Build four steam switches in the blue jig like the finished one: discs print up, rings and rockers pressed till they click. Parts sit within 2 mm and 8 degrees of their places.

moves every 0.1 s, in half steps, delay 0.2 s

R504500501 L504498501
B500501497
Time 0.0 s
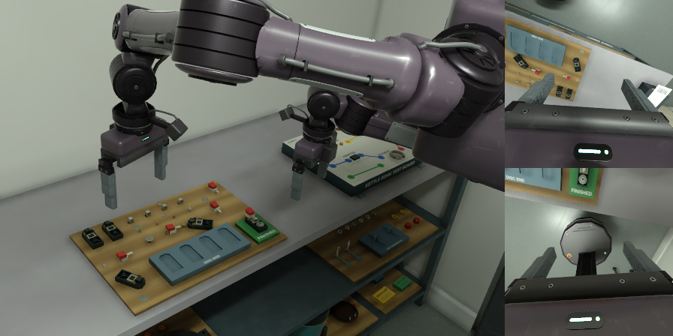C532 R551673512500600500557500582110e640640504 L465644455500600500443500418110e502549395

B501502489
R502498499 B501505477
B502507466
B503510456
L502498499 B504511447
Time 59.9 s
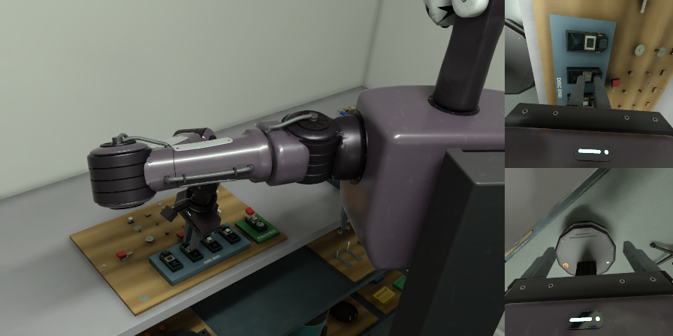C532 R596715534500600500599500515110e649686465 L486710499487598516436479574013e467615425

L459494529495500497500
L434496550492500494500
L414498562489500491500
L406502570489500491500
L408508568489500493500
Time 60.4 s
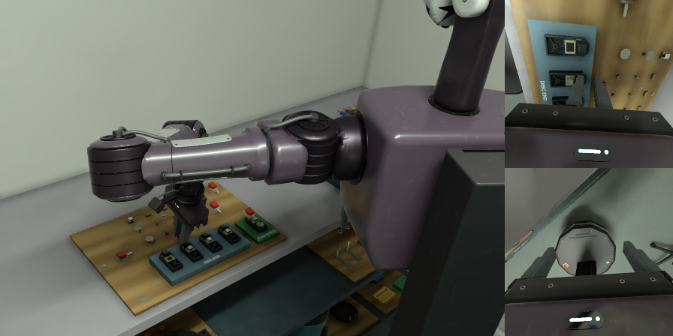C532 R596715534500600500599500515110e649686465 L475709507490599511436485575017e464614435

L411512565489500493500
L418514559491500492500e501490600
L438512544494500495500e506490582
L458508527498498499500
L479504513498498501500
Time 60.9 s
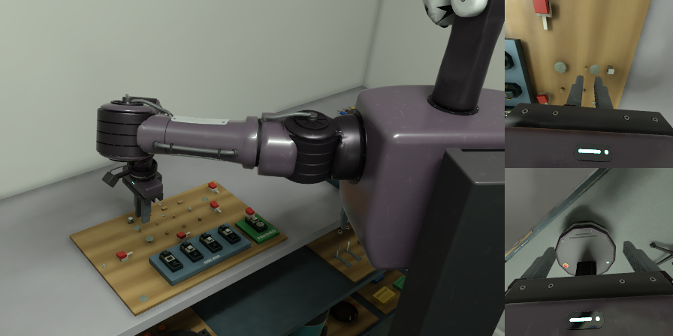C532 R596715534500600500599500515110e649686465 L451713525499600501435499576017e463611459

L490502503
hold
hold
hold
hold
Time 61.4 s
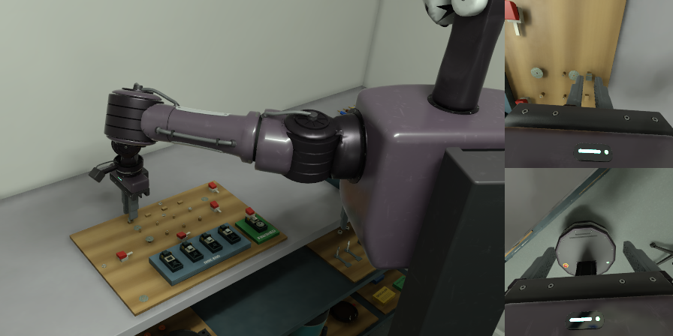C532 R596715534500600500599500515110e649686465 L446714528500600500435500576017e464611464

hold
L501496498
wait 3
L501508498500502500500
L501518498
L501514498500502500500
L501506498
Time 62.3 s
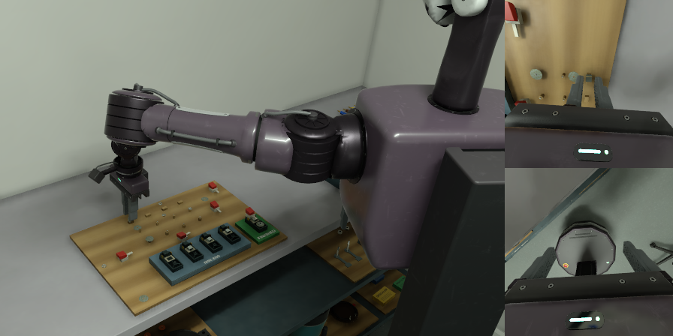C532 R596715534500600500599500515110e649686465 L446716528500600500435500576017e464612464

hold
hold
L502496499500500500491
hold
hold
L503498497
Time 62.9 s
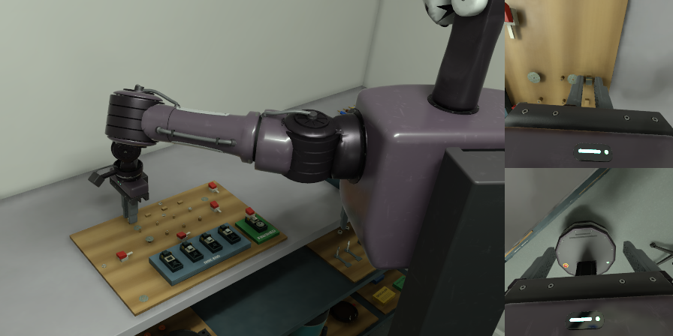C532 R596715534500600500599500515110e649686465 L446717528500600500436500577017e464612465

hold
hold
hold
hold
L502476499
L505458494
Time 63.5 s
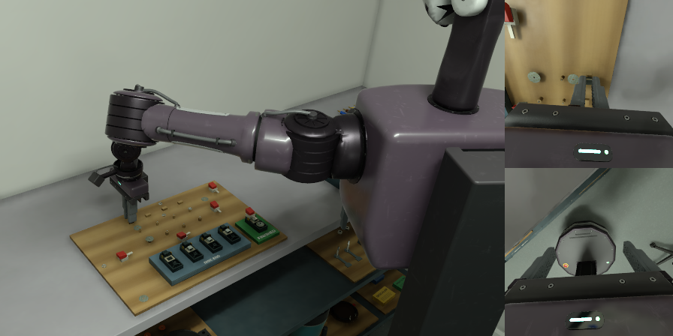C532 R596715534500600500599500515110e649686465 L446717528500600500436500577009e464612464

L516466478503500503500
L533482458506500505500
L552488432508500506500
L564486416511500507500
L570484408511498509500
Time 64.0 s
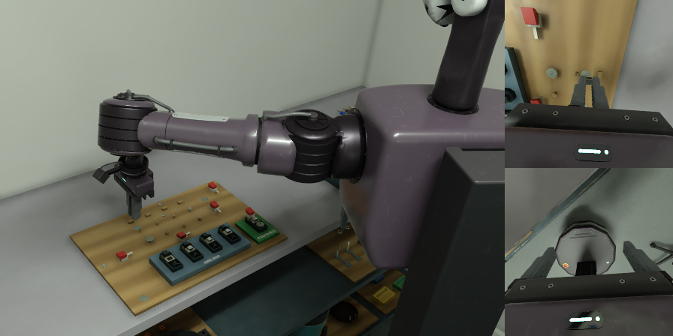C532 R596715534500600500599500515110e649686465 L452711519497600504436495577009e463612449

L573484409511498509500e526526379
L572490413509500508500
L568498421509500508500
L552502436508500506500
L535506456505500503500
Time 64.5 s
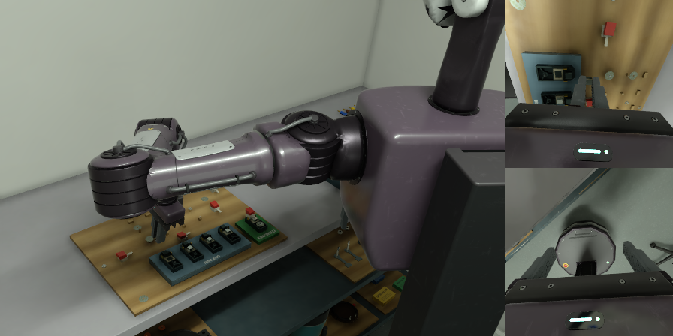C532 R596715534500600500599500515110e649686465 L471708495488598513436482575009e470617416

L516510478e512504478
L506510492
hold
hold
hold
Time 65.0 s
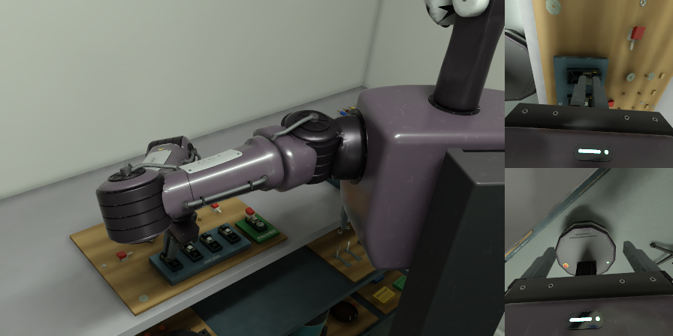C532 R596715534500600500599500515110e649686465 L475710490486598516436479574009e474617409

L504502499
L502508499
L502508499
L502506499
L503504497
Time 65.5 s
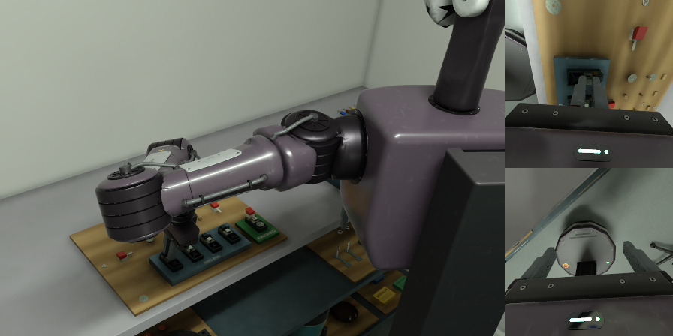C532 R596715534500600500599500515110e649686465 L475711490487598515436480574009e474617410

hold
L503500497
hold
hold
hold
L502500499501500502504
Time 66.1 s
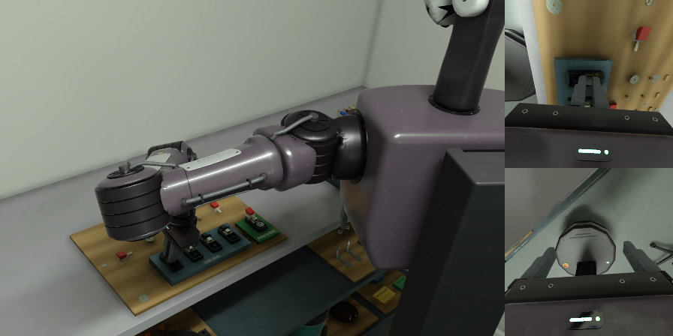C532 R596715534500600500599500515110e649686465 L476712489487598515436480574009e474617410

hold
hold
hold
L503492497
L503480497
L501480498
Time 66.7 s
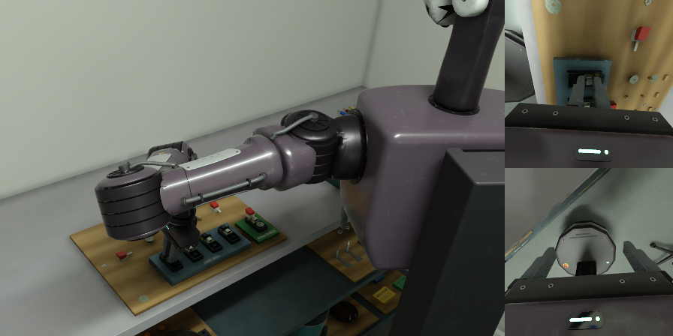C532 R596715534500600500599500515110e649686465 L476712489486598516436479574013e474617410

L502488499
L502496499
hold
hold
L486496521495512497513
L467496548488526493500
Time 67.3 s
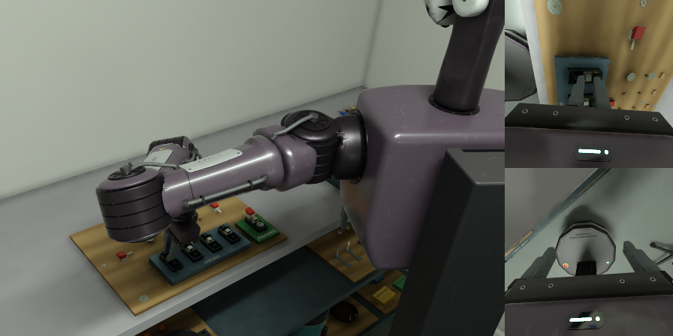C532 R596715534500600500599500515110e649686465 L476710489486598516436479574013e474617409

L449500574481538491500
L442502585478544490500
L455516570483538491500
L472528544489524493500
L485524519494512495500
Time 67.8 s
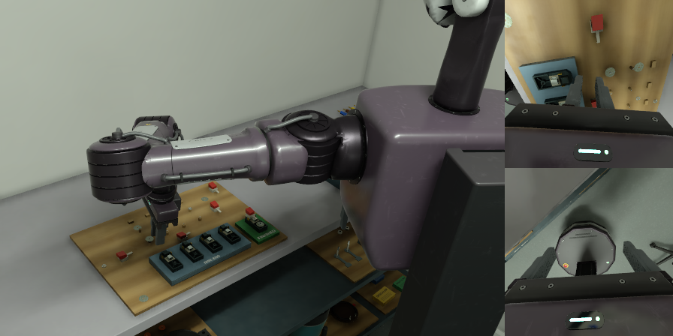C532 R596715534500600500599500515110e649686465 L464710506496600504461495592026e463613438

L494512506499506498500
hold
hold
hold
L502510499
